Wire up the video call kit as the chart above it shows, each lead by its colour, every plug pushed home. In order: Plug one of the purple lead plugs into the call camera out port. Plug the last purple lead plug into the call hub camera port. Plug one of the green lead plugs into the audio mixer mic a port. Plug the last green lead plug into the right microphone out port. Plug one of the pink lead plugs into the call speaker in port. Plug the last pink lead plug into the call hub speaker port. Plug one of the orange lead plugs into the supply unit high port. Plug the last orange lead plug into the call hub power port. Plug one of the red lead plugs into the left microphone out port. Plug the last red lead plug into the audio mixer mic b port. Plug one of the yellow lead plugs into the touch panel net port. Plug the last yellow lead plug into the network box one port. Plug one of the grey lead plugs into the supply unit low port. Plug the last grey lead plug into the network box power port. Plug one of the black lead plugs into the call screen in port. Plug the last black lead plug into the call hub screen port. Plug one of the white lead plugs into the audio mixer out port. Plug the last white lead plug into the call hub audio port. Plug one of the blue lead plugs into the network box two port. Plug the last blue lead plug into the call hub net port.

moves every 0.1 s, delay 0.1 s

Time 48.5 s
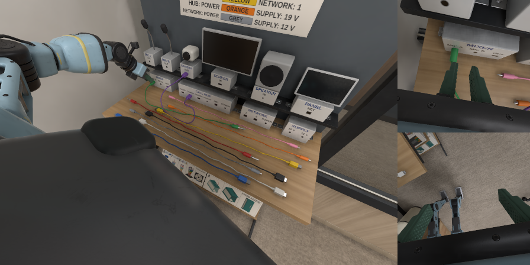C550 R605554240500600501570500428110e612514164 L446607428534582546579501439021e395544335 E544550

L531468468500514500500
L535470470499515500500
L539472472499516499500
L542475473499517499500
L545481473500518500500
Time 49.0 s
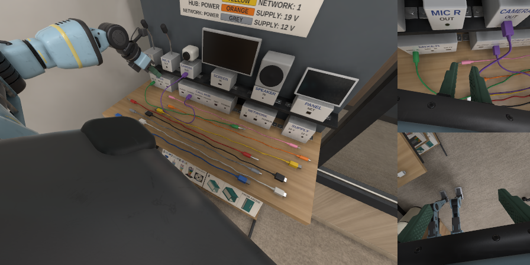C550 R605554240500600501570500428110e612514163 L464591412546582535560501420021e392544332 E544550

L547486472500518500500
L547494472499518499500
L547501472499518499500
L547507472500518499500e518493515
L546512472500518500500e521493516
